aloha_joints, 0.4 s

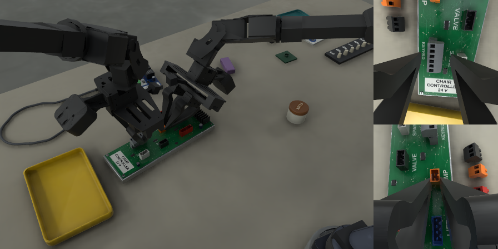R joints 55 58 42 37 59 115, 354 131 25, -20 61 -77, 96 28 -2, 8. L joints 45 11 112 0 53 151, 329 201 44, 5 -5 -100, -96 -28 -3, 29. Camera -86 276 506, 64 -27 -72, -38 -92 1
[0.786, 0.189, 1.959, 0.000, 0.925, 2.639, 0.44, 0.959, 1.019, 0.732, 0.642, 1.027, 2.014, 0.13]

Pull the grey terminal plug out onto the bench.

[0.804, 0.228, 1.924, -0.043, 0.968, 2.682, 0.44, 0.959, 1.019, 0.732, 0.642, 1.027, 2.014, 0.00]
